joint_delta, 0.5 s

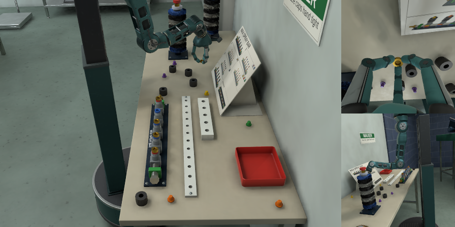R joints -16 4 101 16 -67 156, 444 131 70, 1 0 -100, -78 -63 -1, 19, tips 0 -18 152, 15 9 152, -15 9 152. Torso joints 773. Base. Camera -111 -1436 895, 19 79 -58, 97 -25 -3

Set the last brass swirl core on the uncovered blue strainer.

R719336729594373356485t500510495i488493493m514492492 B500500500
